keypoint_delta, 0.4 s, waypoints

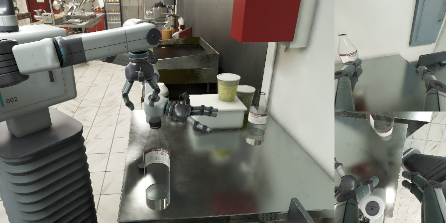R -91 350 818, 0 100 0, -98 0 -22, 50, tips 0 -34 145, 12 33 147, -12 33 147. L 164 453 888, 94 17 -28, -29 4 -96, 124, tips 0 71 146, 12 -70 146, -12 -70 146. Camera 648, 0 42 91, 100 1 0

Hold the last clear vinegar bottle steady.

R535434392500499493497499507t500500500i500501500m500501500 L440481496390502442498508369t500500500i500500500m500500500
